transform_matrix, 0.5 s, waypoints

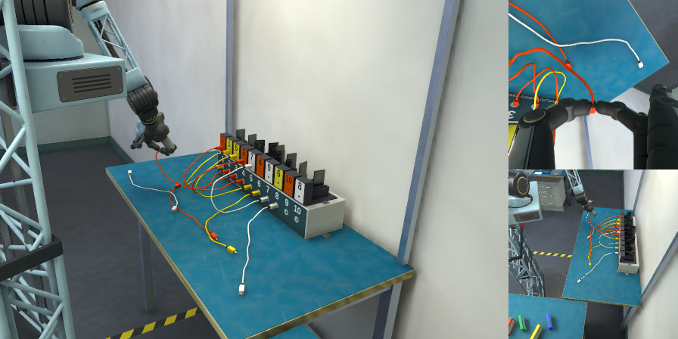R 625 329 960, 48 30 -83, -23 95 21, 6, tips 0 -16 158, 30 107 171, 0 13 160, -30 95 176. Camera -369 -868 1493, 74 56 -37, 61 -79 4
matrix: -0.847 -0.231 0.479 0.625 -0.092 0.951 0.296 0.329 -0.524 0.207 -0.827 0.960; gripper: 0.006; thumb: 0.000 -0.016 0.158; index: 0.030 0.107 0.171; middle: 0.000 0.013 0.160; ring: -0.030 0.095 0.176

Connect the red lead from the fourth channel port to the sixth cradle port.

matrix: -0.845 -0.028 0.535 0.584 0.108 0.969 0.222 0.165 -0.524 0.245 -0.815 0.966; gripper: 0.000; thumb: 0.000 -0.007 0.153; index: 0.030 0.108 0.170; middle: 0.000 0.001 0.154; ring: -0.030 0.094 0.176
